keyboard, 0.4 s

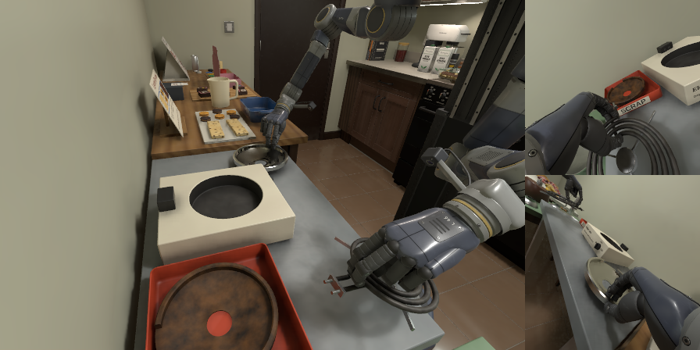R 46 384 816, -19 91 -37, -40 -42 -81, 4, tips 15 37 124, 24 55 126, 6 56 126, -10 40 59, -21 41 54. L 169 320 241, -36 93 3, 87 32 37, 32, tips 15 -24 124, 23 -71 125, 6 -71 125, -10 -43 56, -22 -42 51. Base. Camera 417, 1 53 85, 100 -2 0

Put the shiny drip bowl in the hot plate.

R> d6 r42 s3 e4 x4 ring 0 1 -2 little -1 1 -2 L> x15
